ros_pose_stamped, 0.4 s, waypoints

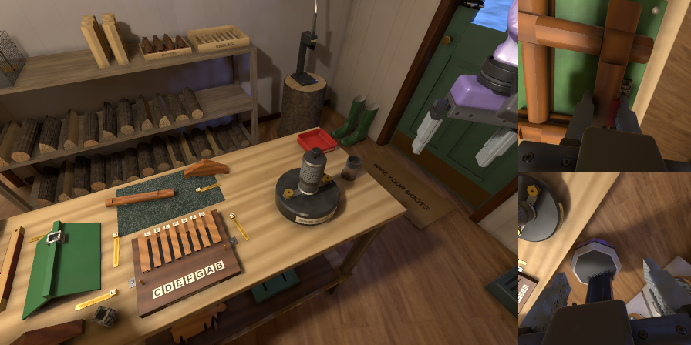R 480 -300 1208, 0 0 -100, -22 -97 0, 94. L 41 733 924, 0 0 -100, -87 -50 0, 28. Base. Camera 130 8 1488, 68 7 -73, 10 -100 0
right_pose: {position: {x: 0.4803, y: -0.3002, z: 1.2081}, orientation: {x: -0.994, y: 0.112, z: 0.001, w: 0.001}}
right_gripper: {position: 0.0940}
left_pose: {position: {x: 0.0412, y: 0.7334, z: 0.9239}, orientation: {x: -0.866, y: 0.500, z: 0.000, w: 0.000}}
left_gripper: {position: 0.0285}
base: {forward: 0.0000, left: 0.0000, turn_left: 0.000}

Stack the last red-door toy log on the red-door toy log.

right_pose: {position: {x: 0.4804, y: -0.3002, z: 1.2080}, orientation: {x: -0.994, y: 0.112, z: 0.001, w: 0.001}}
left_pose: {position: {x: 0.0413, y: 0.7336, z: 0.9238}, orientation: {x: -0.866, y: 0.499, z: 0.000, w: 0.001}}
left_gripper: {position: 0.0465}
